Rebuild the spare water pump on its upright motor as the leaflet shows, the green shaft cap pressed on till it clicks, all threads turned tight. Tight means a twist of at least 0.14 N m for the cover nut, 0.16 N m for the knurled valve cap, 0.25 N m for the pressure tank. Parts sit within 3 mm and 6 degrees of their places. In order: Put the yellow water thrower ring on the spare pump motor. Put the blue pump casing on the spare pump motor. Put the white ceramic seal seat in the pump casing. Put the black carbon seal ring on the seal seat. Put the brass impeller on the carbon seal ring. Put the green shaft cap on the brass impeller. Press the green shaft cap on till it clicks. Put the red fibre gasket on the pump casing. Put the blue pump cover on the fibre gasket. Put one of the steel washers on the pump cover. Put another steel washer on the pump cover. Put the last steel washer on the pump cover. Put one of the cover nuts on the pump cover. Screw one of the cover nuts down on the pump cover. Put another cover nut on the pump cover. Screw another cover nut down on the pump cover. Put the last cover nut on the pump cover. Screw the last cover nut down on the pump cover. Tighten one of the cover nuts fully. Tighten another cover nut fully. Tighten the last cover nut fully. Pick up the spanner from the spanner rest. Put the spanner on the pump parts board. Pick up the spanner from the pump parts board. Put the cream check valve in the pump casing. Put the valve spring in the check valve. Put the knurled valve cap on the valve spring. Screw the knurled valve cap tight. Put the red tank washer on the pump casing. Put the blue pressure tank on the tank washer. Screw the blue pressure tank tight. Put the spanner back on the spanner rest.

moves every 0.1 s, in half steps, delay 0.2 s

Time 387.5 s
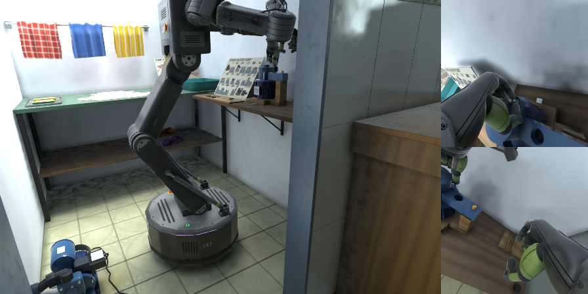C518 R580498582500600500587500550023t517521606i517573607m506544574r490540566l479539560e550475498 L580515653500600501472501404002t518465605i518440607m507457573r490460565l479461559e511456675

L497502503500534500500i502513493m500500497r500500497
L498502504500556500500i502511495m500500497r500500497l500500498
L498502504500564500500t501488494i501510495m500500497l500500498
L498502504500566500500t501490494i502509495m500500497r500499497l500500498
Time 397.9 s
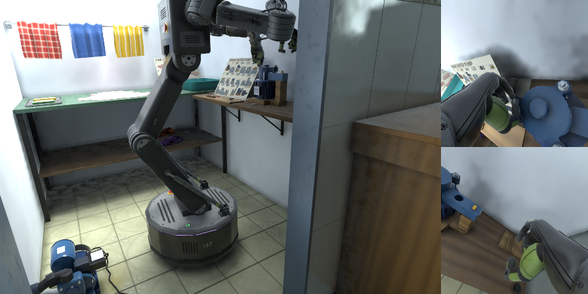C518 R579498582500600500587500550023t517521606i517573607m506544574r490540566l479539560e550474498 L559515667500600500466500406002t518466606i518441608m506456574r490460567l478461560e495455695

L500504500500566500500t502485491i503516491
L499504499500568500500m500500497r500500497l501499497
L499502499500568500500t501489495i502511495m500500497r500500497e451496533
L499502499500562500500t501491496i502510496m500500497r500500497l501500498
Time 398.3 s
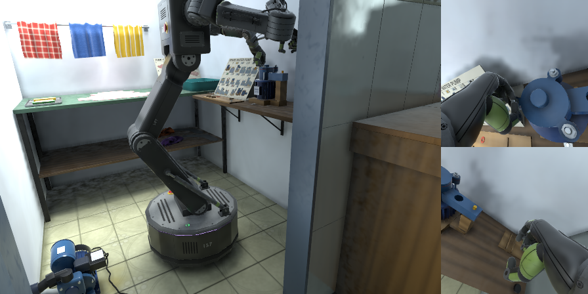C518 R579498582500600500587500550023t517521606i517573607m506544574r490540566l479539560e550475498 L559516667500600500430500429000t518463604i519445606m506456571r490460564l479460558e486454702

L497502497500540500500t500492497i501507497m500500497r500500497l500500498
Lt500494498i500505497m500500497r500500497l500500498
Lt500496499i496502498m500500497l500500498
Lt501498500i499504499m500500497r500499497l500499498
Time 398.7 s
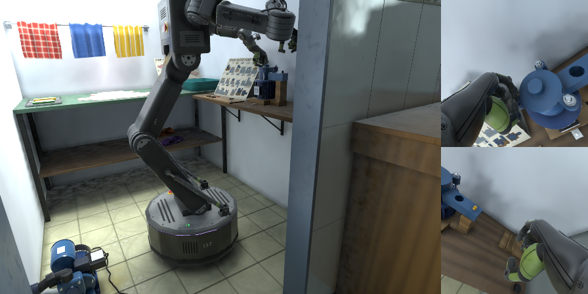C518 R579498582500600500587500550023t517521606i517573607m506544574r490540566l479539560e550474498 L559515667501600500412501452000t517463605i520445607m506456568r490460560l478460555e480453706

Lt501499500i500503499m500500497r500499498l501499498
Li500501499
Li501503499m500499500r499498500l501500499
Li500501499m500500501
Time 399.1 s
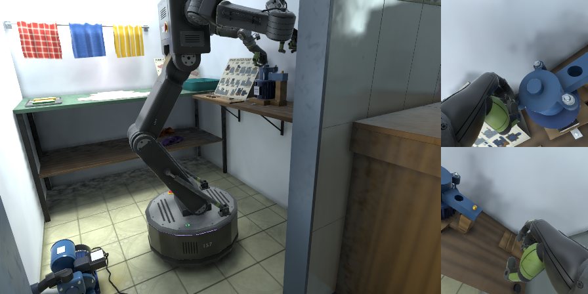C518 R579498582500600500587500550023t517521606i517573607m506544574r490540566l479539560e550474498 L559515667501600500412501452000t517464605i519445607m507456564r491459558l478459553e480453706

Lt500499500i500501500m500500502r500500502l500501501
Lt500500501i500499500r500501501l500500501
Lt500504501i499496501m500501502r500502502l501500502
Lt500506502i499492501m500501504r500501504l501501504
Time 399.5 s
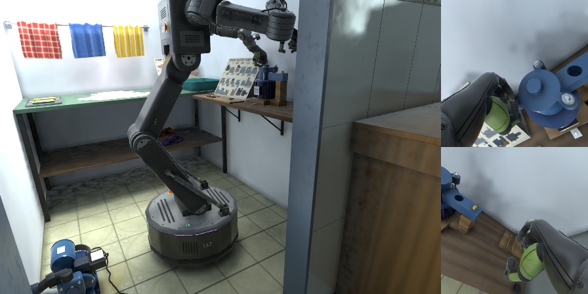C518 R579498582500600500587500550023t517521606i517573607m506544574r490540566l479539560e550474498 L559516667501600500412501452000t517464605i519444607m507456566r490459559l478460553e480453706

Lt500506501m500501505r500501505l501501504
L497502500i499495501m499500505r500500505l501501504
Li499497501m499500504
Ll501500502
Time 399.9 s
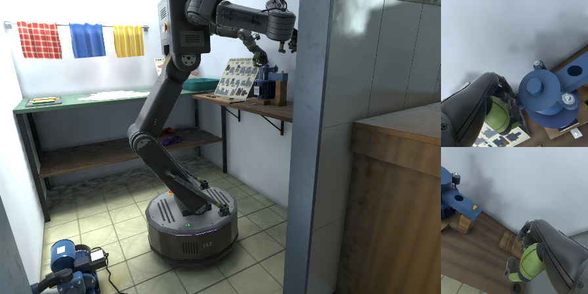C518 R579498582500600500587500550023t517521606i517573607m506544574r490540566l479539560e550474498 L559516667501600500412501452008t517470606i518436607m507457571r490460564l478461557e480453706

L497500500500502500500m500500502r500500501l500500501
Li500501500
hold
hold
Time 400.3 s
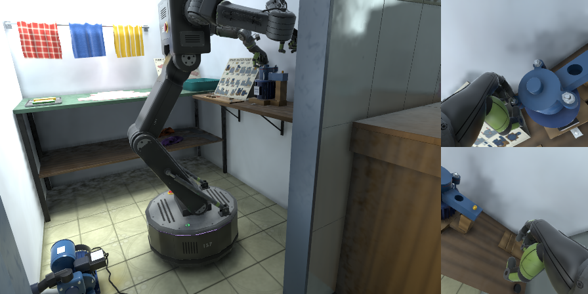C518 R579498582500600500587500550023t517521606i517573607m506544574r490540566l479539560e550474498 L559516667500600500412500453010t517471606i517434608m506457574r490460566l478461559e479453706

hold
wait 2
L499496499500512500500
L500494500500522500500t500495500i500502500
L499496501500516500500i500501500
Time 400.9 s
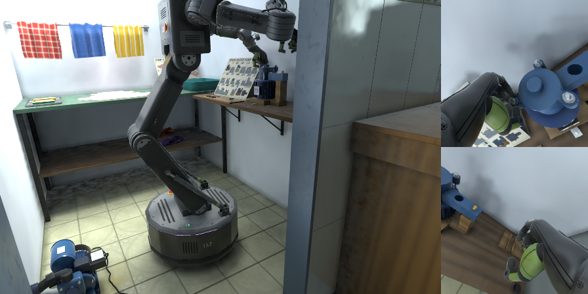C518 R579498582500600500587500550023t517521606i517573607m506544574r490540566l479539560e550474498 L559516667500600500409500458010t517471606i518435608m506457574r490460566l478461559e479453706

L497502503
L499504501t501497498i501504498
L500504500500504500500t502490495i502511495m500500497r500499498l501500498
Re501502501 L500502500500526500500t502484491i503517491r500500497e487494506
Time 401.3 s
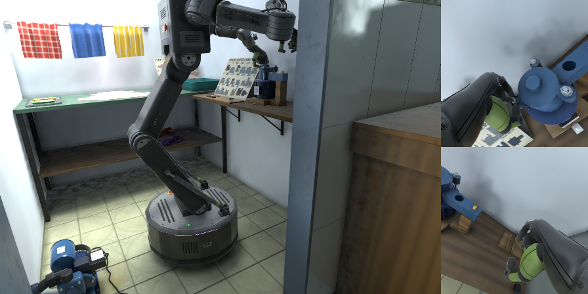C518 R579498582500600500587500550023t517521606i517573607m506544574r490540566l479539560e550474498 L559516667500600500407500462007t517468607i518436608m506457574r490460566l478461559e477453707

L499504499500552500500t502481490i503518490m500500497l501499497
L497504500501564501500t502484492i503514493m500500497r500500497
L499502501500566503500i502511495m500500497r500500497l501500498
L499502499499568501500t502487494i502512494m500500497l500500498
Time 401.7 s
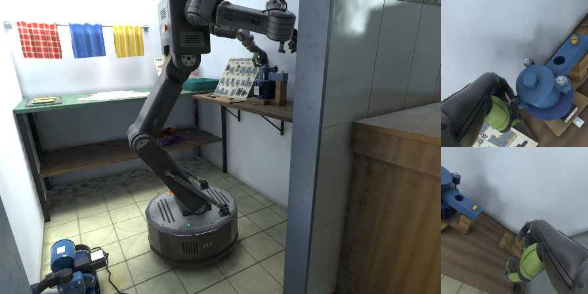C518 R579498582500600500587500550023t517521606i517573607m506544574r490540566l479539560e550475498 L559516667500600500400500492000t517462603i519444604m506457571r491460563l479460556e473452709

L499504499500564500500t502486493i502513493m500500497r499500497l500500498
L497504497500540500500t502487494m500500497r499500497l500500498e501496499
Lt502489495i502511495m500500497l500499498
Lt503494497i500509496m500500497r500499498l500499498
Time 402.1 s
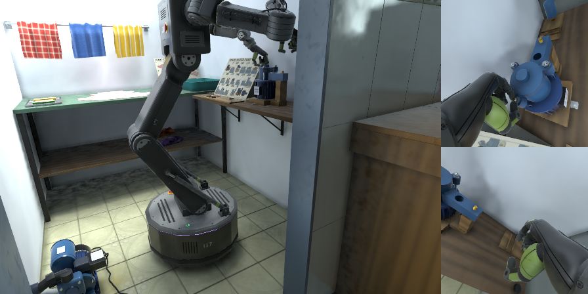C518 R580498583500600500587500550023t517521606i517573607m506544574r490540566l479539560e550475498 L560516668501600500405501532000t516459603i521444606m507457567r490460559l478460554e470451710

Lt502499501i499505499r500499498l500499498
Lt502501502i500503501m500499498
Lt502504503i500499502m499500501r500500501l501501501
Lt501510504i499493502m499500506r500501505l501501504
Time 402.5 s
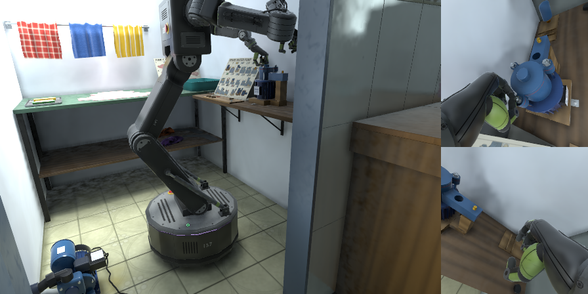C518 R580498583500600500587500550023t517521606i517573607m506544574r490540566l479539560e550475498 L561516669500600500406501533000t516455602i519448605m507456564r490459557l477459552e470451710

Lt501511503i498488502m499500508r500501508l501501505
Lt501511504i498489502m500499507r500500507l501501505
Lt500507502i498492502m500500506l501501504
L497506481501504501500t500503500i499495501
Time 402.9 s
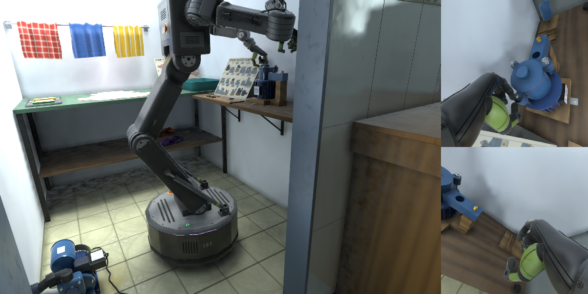C518 R579498583500600500587500550023t517521606i517573607m506544574r490540566l479539560e550475498 L560516670501600500405501532006t518469607i518438607m507457571r490460565l478461558e470451710

hold
L496500493i500500499
Li500501500
hold
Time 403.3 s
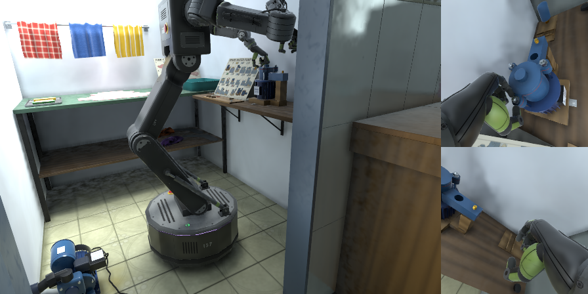C518 R579498582500600500587500550023t517521606i517573607m506544574r490540566l479539560e550475498 L560516668500600500406500534009t518470607i517435608m507457574r490460566l479461559e470451710

hold
L496482498t500501500i500499500
L496464496
L499454490500492500500
L498460480500482500500
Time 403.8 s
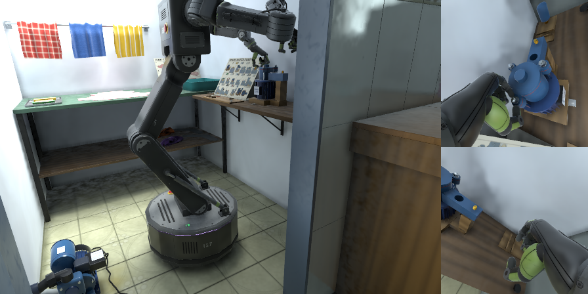C518 R580498582500600500587500550023t517521606i517573607m506544574r490540566l479539560e550475498 L559514667500600500406500534010t518471606i517435608m507457574r490460566l479461559e470450710

L501474462500464500500e520500493
L500488443501446501500e542520484
L502494431500432500500e567524470
Re500504503 L504494424501426499500e585510454
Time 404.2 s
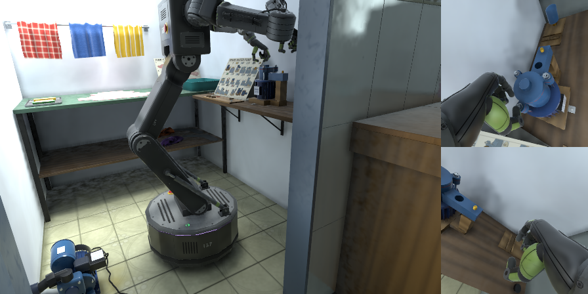C518 R579498582500600500587500550023t517521606i517573607m506544574r490540566l479539560e550474498 L559507662499600500401500515010t518471606i518434608m506457574r490460566l479461559e474450708

L504494427500428497500e592496441
L501500438501438499500e586498437
L500506457501458499500e561504451
L498522480500482500500e528518477
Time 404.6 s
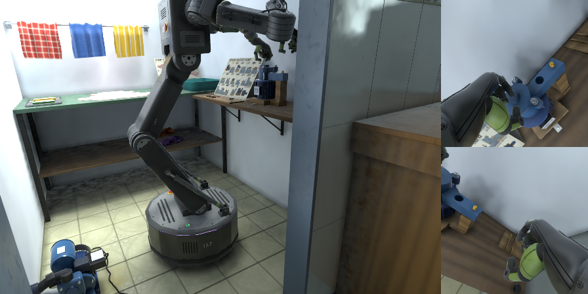C518 R580498582500600500587500550023t517521606i517573607m506544574r490540566l479539560e550475498 L560507647500600500406500465010t518471606i518434608m506457574r490460566l479461559e491450698

L496522496e510518491
L497510503e501508499
Le500500500
L497498500
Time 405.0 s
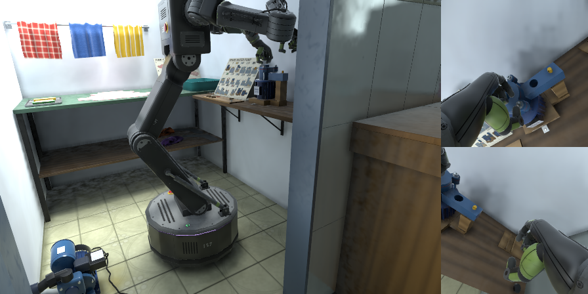C518 R580498582500600500587500550023t517521606i517573607m506544574r490540566l479539560e550475498 L561511642500600500412500453010t518471606i518434608m506457574r490460566l479461559e495453695

Lt500499500i500501500
L497510500500524500500
L499524501501558501500
L497524503501580501500
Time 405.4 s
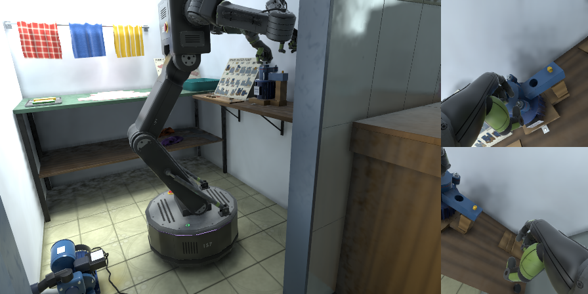C518 R579498582500600500587500550023t517521606i517573607m506544574r490540566l479539560e550475498 L561511642500600500411500455010t518471606i518435608m506457574r490460566l479461559e494453696

L497508503500586500500e454496536
L499498501497584500500e462486529
L500494500497582500500
L501494499499562499500e485482508
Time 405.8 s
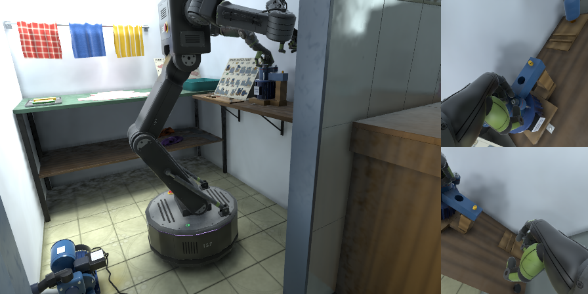C518 R579498582500600500587500550023t517521606i517573607m506544574r490540566l479539560e550475498 L560515642499600501400499510009t518470606i518435608m506457574r490460566l479461559e485453703

hold
L500496500499506499500
hold
hold
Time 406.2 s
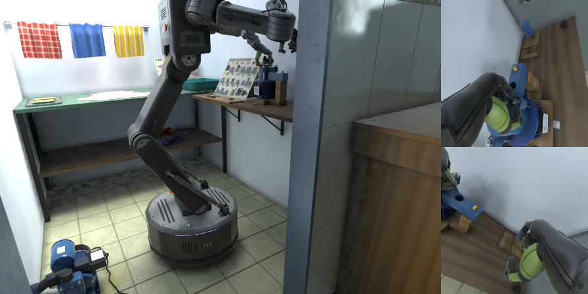C518 R580498582500600500587500550023t517521606i517573607m506544574r490540566l479539560e550475498 L561515642499600501410499543009t518470606i518435608m506457574r490460566l479461559e483451704

L497502500
L497506500i500501500
L497506500t500496500i501505500
hold
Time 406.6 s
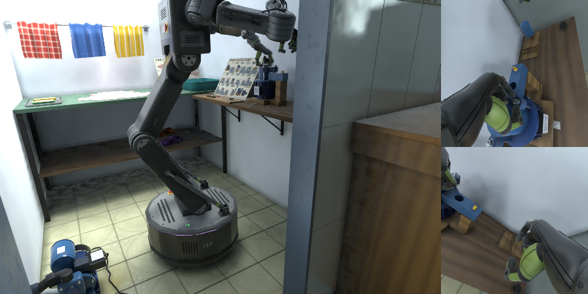C518 R579498582500600500587500550023t517521606i517573607m506544574r490540566l479539560e550475498 L561515642500600500410500543009t518470606i518435608m506457574r490460566l479461559e483451704

L499500499t500499500i500502500
Lt501492496i501507496m500500498r500500499l500500499
Lt502485492i503514492m500500497r500500497l501500497
L496502498500502500500t503480489i504518489m500500497
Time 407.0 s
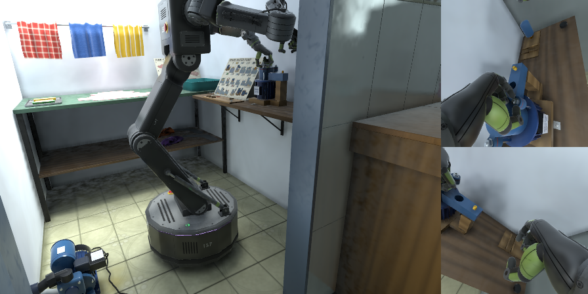C518 R579498582500600500587500550023t517521606i517573607m506544574r490540566l479539560e550475498 L561515643500600500410500543007t517470607i518438608m507457574r490460566l479461559e483452704

L496502498500518500500t502483491i502515491m500500497r500500497
L497498497500544500500t502486493i502512494m500500497r500500497l501499498
L499498499500560500500i502512494m500500497l500500498
L497500497500566500500t502485492i502513493m500500497r500500497l500500498
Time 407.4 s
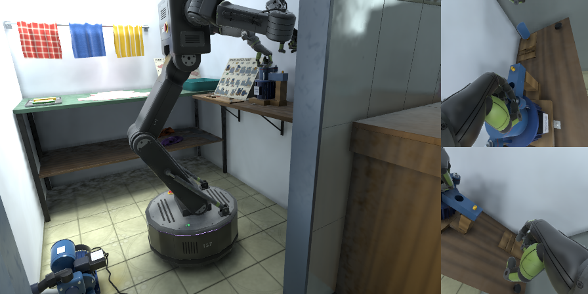C518 R579498582500600500587500550023t517521606i517573607m506544574r490540566l479539560e550475498 L561516643500600500417500556000t518462604i520444605m507457570r491460562l479461556e483452704

L499500499500568500500m500500497r500500497l500500498
L497502497500568500500t501487493i503512494m500500497l500499498
L497502497500550500500t500490495i502511495m500500497r499499498l500499498
L496502498499524501500t500492496i502509496m500500497l500499498
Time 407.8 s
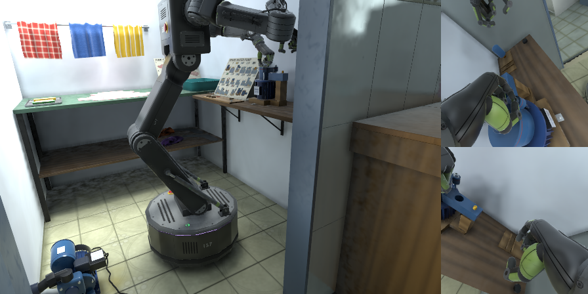C518 R579498582500600500587500550023t517521606i517573607m506544574r490540566l479539560e550475498 L561515642501600500453500588000t519461605i519444607m507457566r491460558l479460553e487458701

L496502498t500494497i502507497m500499498r500499499
Lt500496498i501505497r500499499l500499499
Lt499498499i500503498m500499499l500499499
Lt500499500i500502499
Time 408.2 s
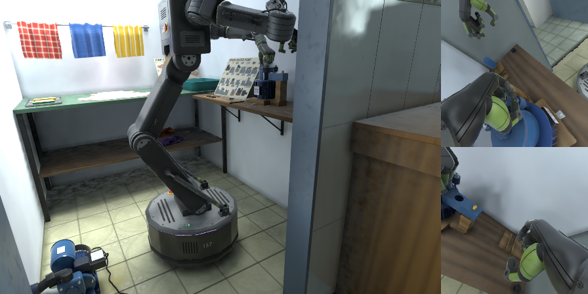C518 R579498582500600500587500550023t517521606i517573607m506544574r490540566l479539560e550475498 L561515642501600499462501593000t519462605i519444607m507456563r490459557l478459551e488459700

Lt500500501i500499501m500501503r500501503l501501502
Lt500506502i499493501m500501505r500501505l501501504
Lt500507501i499492501m500501507r500501505l501502505
Lt500507501m499500506r500500505l501501505
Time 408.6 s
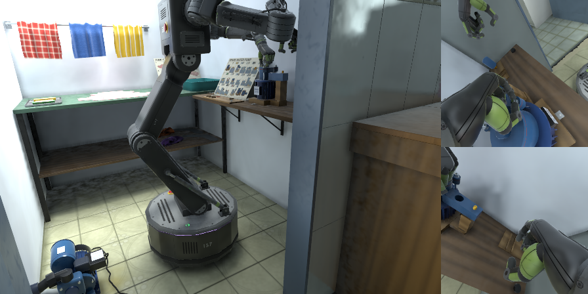C518 R579498582500600500587500550023t517521606i517573607m506544574r490540566l479539560e550475498 L561515642500600499462501593000t518464606i519442607m507457566r490459559l478460553e488459700

Li499496501m499500506r500500504l501501504
Lt499502501r500500503l501500503
hold
L497500503501484499500r500500501e494490505
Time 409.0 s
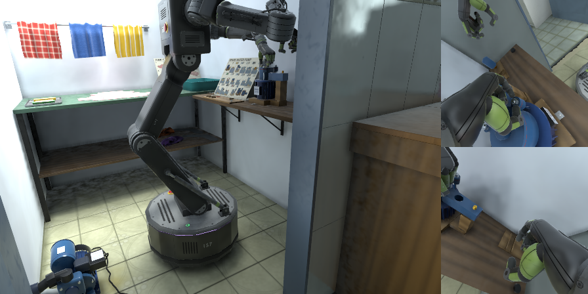C518 R579498582500600500587500550023t517521606i517573607m506544574r490540566l479539560e550475498 L561515642500600500462500593009t518470606i518435608m506457573r491460565l478461558e488459700

Re501498501 L499496501503454500500i500501500e482468513
L499492501500432500500m500500501e476448516
L496492501499426499500
L496494501499430499500
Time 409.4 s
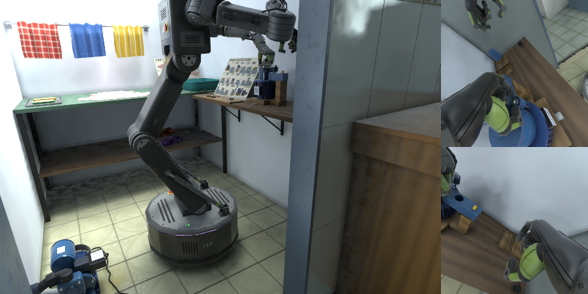C518 R580498582500600500587500550023t517521606i517573607m506544574r490540566l479539560e550474498 L561515642499600501437499578009t517470606i518435608m506457574r491460566l479461559e485453702

L494498500500432500500e494488503
L496498498500430500500e501530501
Re500502500 L497498500500424500500e510548496
L500498503501416499500
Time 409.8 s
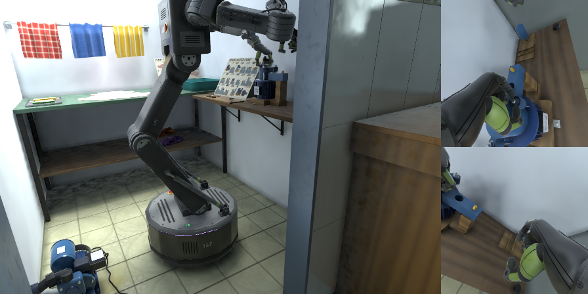C518 R579498582500600500587500550023t517521606i517573607m506544574r490540566l479539560e550475498 L560515642499600500407499538009t517471607i518436608m506457574r491460566l479461559e484451703

L497502500501414499500
L499494499500442497500
L497496500501476499500
hold
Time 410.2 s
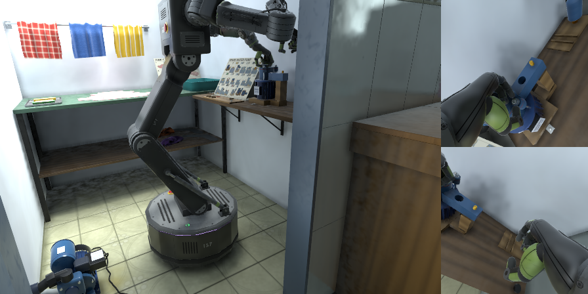C518 R580498582500600500587500550023t517521606i517573607m506544574r490540566l479539560e550475498 L561515642500600500401500484009t517471607i518436608m506457574r491460566l479461559e489456700

hold
hold
hold
L497504500
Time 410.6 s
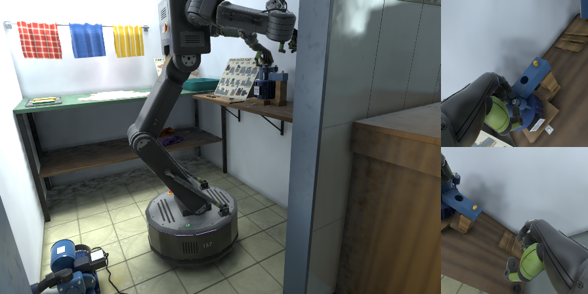C518 R579498582500600500587500550023t517521606i517573607m506544574r490540566l479539560e550475498 L560515643500600501402500482009t517471607i518436608m506457574r491460566l479461559e489456700

L497508500t501495500i501506500
L497506500
L496506501499500501500t500500499
L494506500t500495497i500504497m500500499
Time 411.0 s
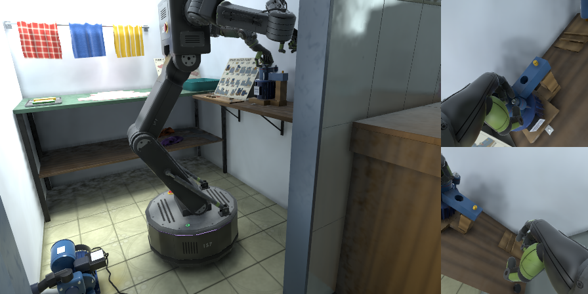C518 R579498582500600500587500550023t517521606i517573607m506544574r490540566l479539560e550475498 L561515643501600501402501482007t517470608i518438609m506457575r491460566l479461559e489456700

Lt501487494i501511494m500500497r499500498l500500498
Lt502482491i503516490r500500497
Lt503482491i503515492m500500497l501500497
Lm500500497r500500497
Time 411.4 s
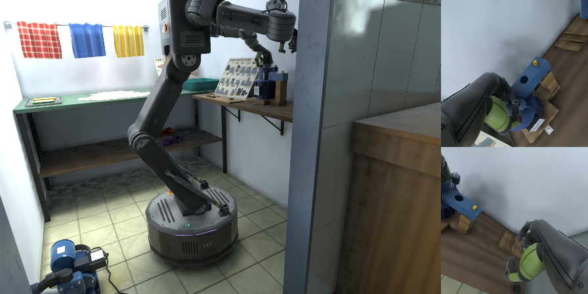C518 R580498582500600500587500550023t517521606i517573607m506544574r490540566l479539560e550475498 L560516643500600500402500482000t517464604i519444605m506457572r490460564l479461558e489456700

L497502500500504500500t503485492i503513493m500500497r500500497l501499498
L499502499500528500500m500500497l500500498
L499502499501552501500t502487493i502513494m500500497r500500497l500500498
Re501498501 L499504499500564503500t502489494i502511494m500500497l500500498e473488518
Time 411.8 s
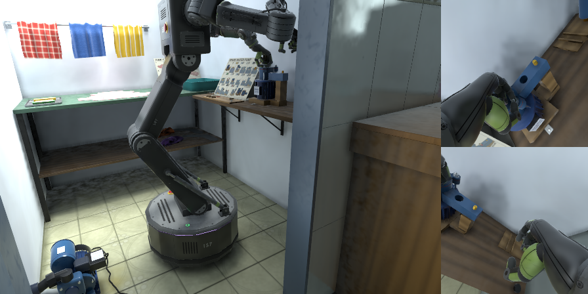C518 R579498582500600500587500550023t517521606i517573607m506544574r490540566l479539560e550475498 L560516643500600500401500490000t517462604i519444606m507457569r490460561l479460555e488456701

L499504499499568501500t501491495i502510495m500500497r500499497l500499498
L497504497499568501500t501493497i500508496m500500497l500499498
L497504497500564500500t501495498i499506497l500499498
L499504499500540500500t501496499i499505498m500499498r499499499
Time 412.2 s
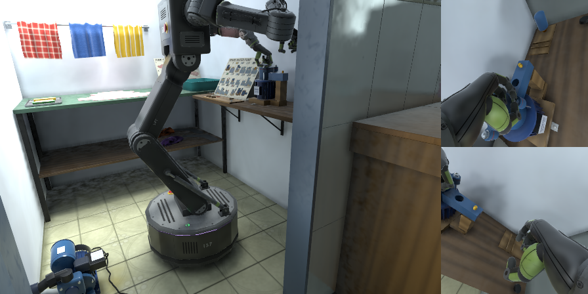C518 R579498582500600500587500550023t517521606i517573607m506544574r490540566l479539560e550474498 L561515643500600500407500537000t517462605i521444607m506456565r491459558l478460553e483454704

Lt501496499r499499499l500499499
L497502500t501497500i500504499m500499499
Li500503499r500499499
hold
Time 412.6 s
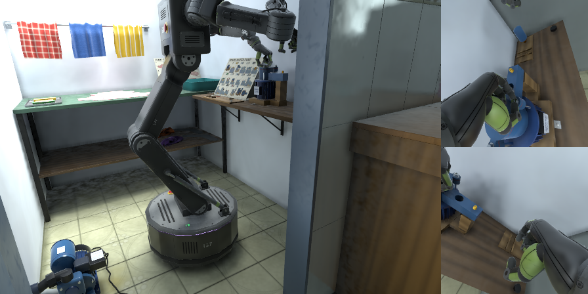C518 R579498582500600500587500550023t517521606i517573607m506544574r490540566l479539560e550474498 L561515642500600500415501552000t517463605i519445607m506455563r490458557l477458551e483454704

Lm500500501r500499500
hold
Lt500497499i500503499l501500501
Lt500499500i500501499m500500502r500501502l501501502
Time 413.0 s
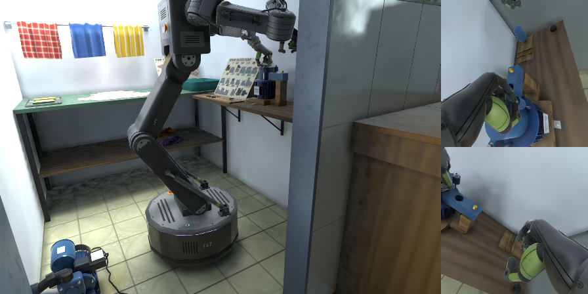C518 R579498582500600500587500550023t517521606i517573607m506544574r490540566l479539560e550474498 L561515642500600500415500552000t518463605i519444607m507455564r490457556l477458551e483454704

Lt500503501i500496500m500501505r500501505l501501504
Lt500507501i499492500m500502508r500501505l501501504
Li499492501m500501508r500501506l501501505
Lt500505502i499494501r500501505l501501504
